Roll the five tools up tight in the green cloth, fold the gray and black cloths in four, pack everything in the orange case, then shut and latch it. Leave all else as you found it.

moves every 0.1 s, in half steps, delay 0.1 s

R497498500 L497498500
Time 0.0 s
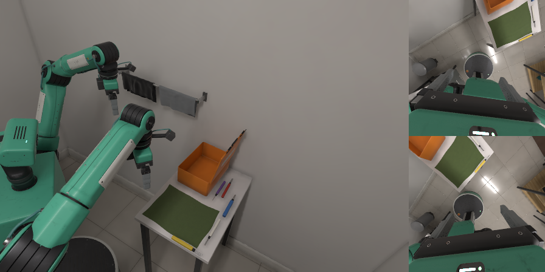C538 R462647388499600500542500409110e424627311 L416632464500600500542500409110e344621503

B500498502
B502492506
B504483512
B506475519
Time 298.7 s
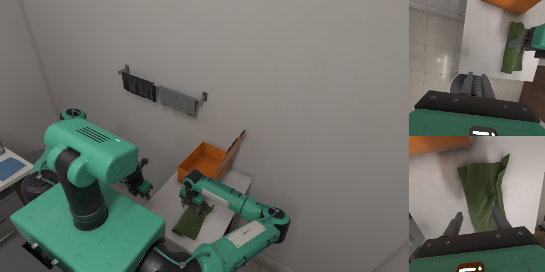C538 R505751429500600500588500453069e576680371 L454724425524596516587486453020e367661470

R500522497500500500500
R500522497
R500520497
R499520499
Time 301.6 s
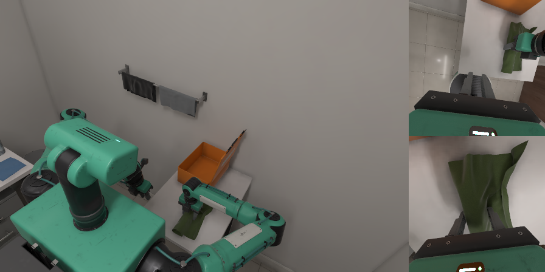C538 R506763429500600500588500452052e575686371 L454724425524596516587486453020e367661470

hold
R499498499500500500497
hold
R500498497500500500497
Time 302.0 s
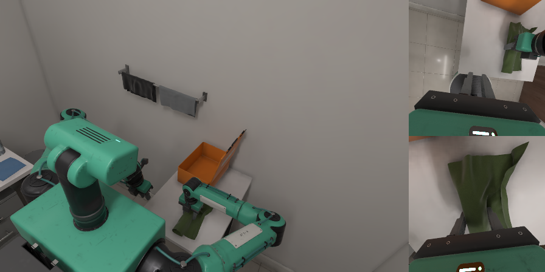C538 R506763429500600500588500452047e575686371 L454724425524596516587486453020e367661470

hold
hold
R500500500
hold
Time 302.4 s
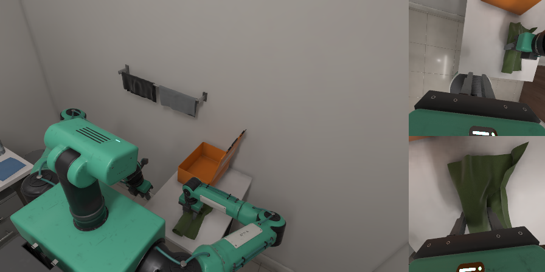C538 R506763429500600500588500452047e575686371 L454724425524596516587486453020e367661470

hold
hold
hold
hold
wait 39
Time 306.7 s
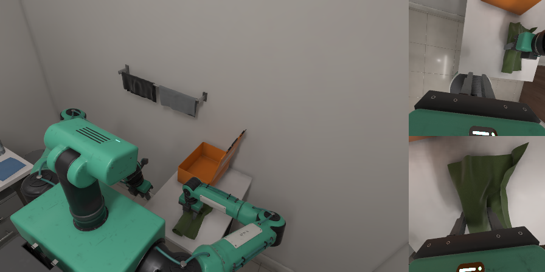C538 R506763429500600500588500452047e575686371 L454724425524596516587486453020e367661470

hold
hold
hold
hold
hold
hold
hold
hold
hold
hold
hold
hold
hold
hold
hold
hold
hold
hold
hold
hold
hold
hold
hold
hold
hold
hold
hold
hold
hold
R500498497
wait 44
R500496497
R499492499
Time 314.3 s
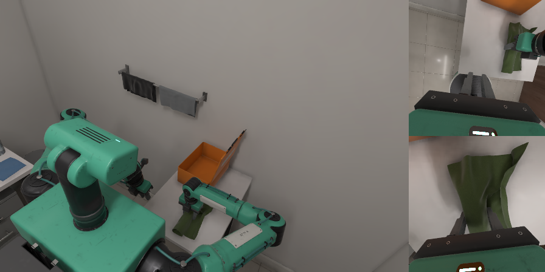C538 R506763429500600500588500452047e575686371 L454724425524596516587486453020e367661470

R499490499
R499490499501498499500
R500486497
R500484497
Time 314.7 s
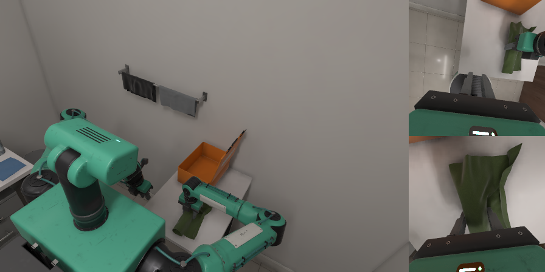C538 R505761429500600500588500453047e575685371 L454724425524596516587486453020e367661470

R501482499
R500482497
R499482499
R499484499
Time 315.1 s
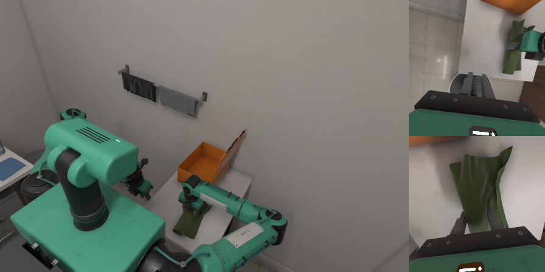C538 R506758429501600500588500453047e576683371 L454724425524596516587486453020e367661470

R500488497
hold
hold
hold
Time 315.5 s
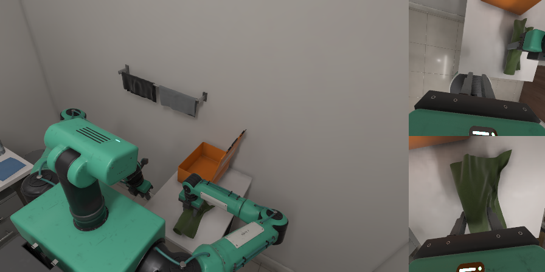C538 R506756429500600500588500453047e576682371 L454724425524596516587486453020e367661470

hold
hold
hold
hold
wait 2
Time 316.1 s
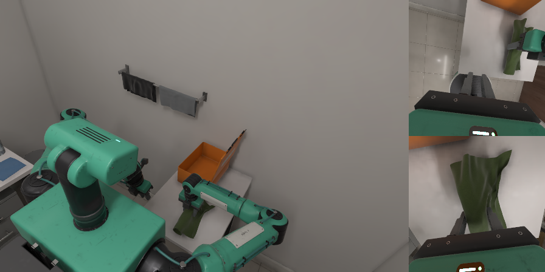C538 R506756429500600500588500453047e576683371 L454724425524596516587486453020e367661470

hold
hold
hold
hold
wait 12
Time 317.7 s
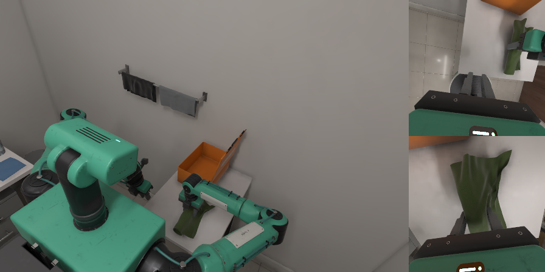C538 R506756429500600500588500453046e576683371 L454724425524596516587486453020e367661470

hold
hold
hold
hold
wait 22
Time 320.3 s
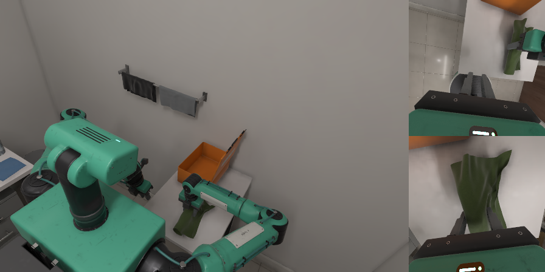C538 R506756429500600500588500453046e576683371 L454724425524596516587486453020e367661470

hold
hold
hold
hold
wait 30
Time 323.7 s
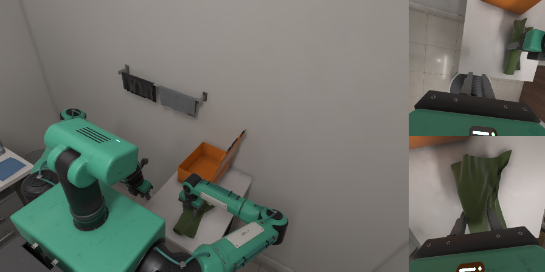C538 R506756429500600500588500453046e576683371 L454724425524596516587486453020e367661470

hold
hold
hold
hold
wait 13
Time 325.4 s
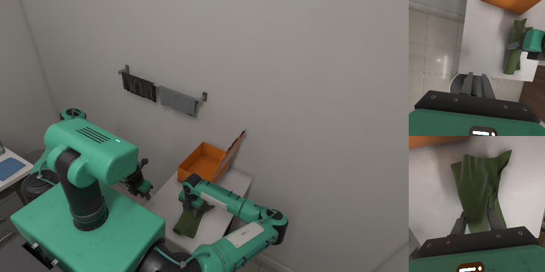C538 R506756429500600500588500453046e576683371 L454724425524596516587486453020e367661470

hold
hold
hold
hold
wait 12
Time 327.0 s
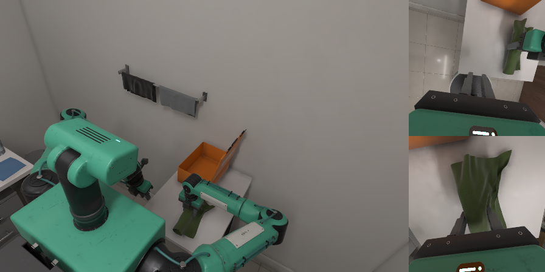C538 R506756429500600500588500453046e576683371 L454724425524596516587486453020e367661470

R497478503
R494458506
R492452506
R493452504499500501500e499474510
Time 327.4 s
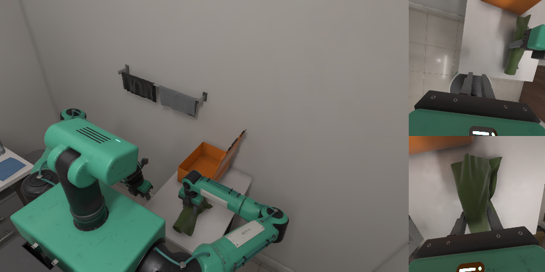C538 R505751430500600500588500453046e576681372 L454724425524596516587486453020e367661470

R494452506e499472510
R493452507e495478511
R492454509e493480513
R493452513e492478514
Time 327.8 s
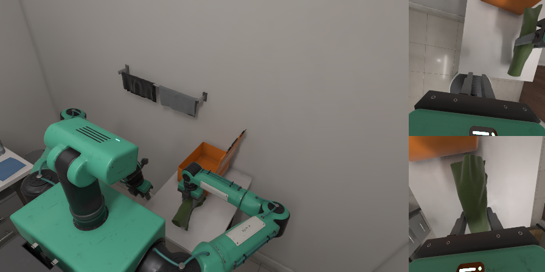C538 R503740432500600500588500453046e575675374 L454724425524596516587486453020e367661470

R492452514e492478514
R493454513500502500497e492478514
R495456514e493478513
R495464511500500500497
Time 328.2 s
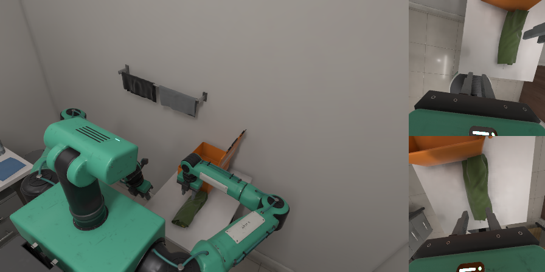C538 R502730435500600500588500452041e574670377 L454724425524596516587486453020e367661470

R496480504
R499494499500500500497
hold
R500498497500500500497
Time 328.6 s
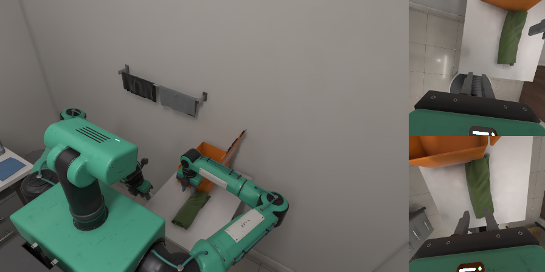C538 R501727437500600500588500452035e573667378 L454724425524596516587486453020e367661470

hold
R500498497500500500497
hold
R500500497500500500497
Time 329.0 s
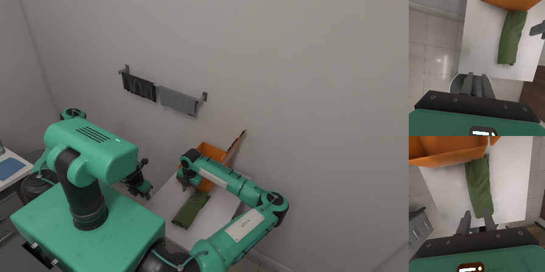C538 R501727436500600499588500452029e573667378 L454724425524596516587486453020e367661470

hold
R499498499500500500497
hold
R501498499500500500497
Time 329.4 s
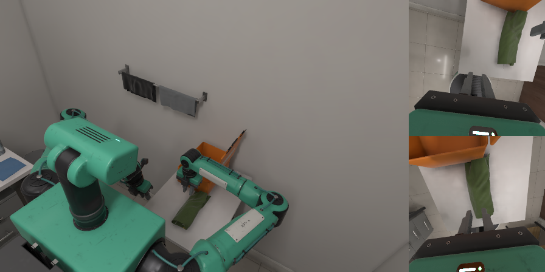C538 R501727436500600499588500452023e573668378 L454724425524596516587486453020e367661470

hold
R500498497501500501497
hold
R500498497501500499497
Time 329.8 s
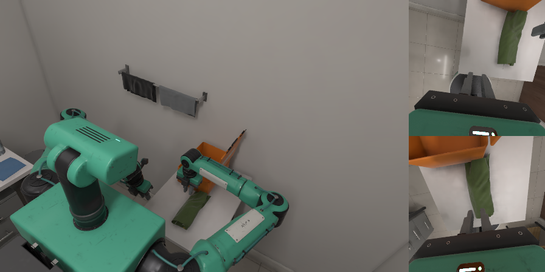C538 R501727437499600500588500452017e573668378 L454724425524596516587486453020e367661470

hold
R500498497500500500497
hold
R500500497500500500497
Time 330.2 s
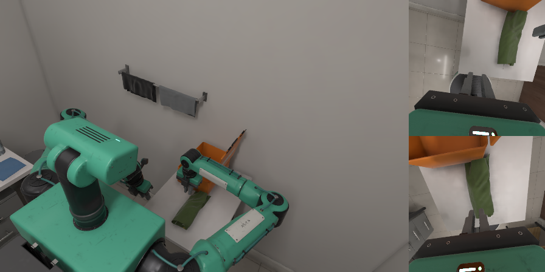C538 R501727436500600500588500452011e573667378 L454724425524596516587486453020e367661470

hold
R499498499500500500497
hold
R510502496502500504533
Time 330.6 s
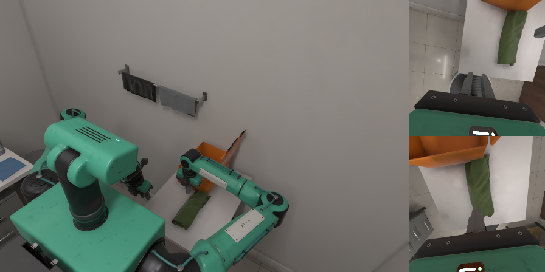C538 R501727436500600500588500452000e573668378 L454724425524596516587486453020e367661470

R531510491507500513500
R544516486510500518532
R551518485512500520500
R549518486512500520497
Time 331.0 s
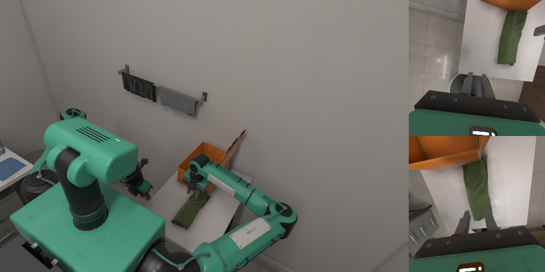C538 R508730435490599505587511453032e579671370 L454724425524596516587486453020e367661470

R546518486512500520500
R542520488512500520500
R538524489512500520500
R532528489510500518500
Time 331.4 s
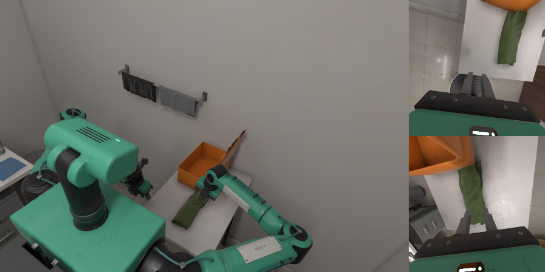C538 R518734432475596514584528454030e588677353 L454724425524596516587486453020e367661470

R531530491510500518500e516520446
R530530492510500521500
R530530492510500521500
R531530491512500520500
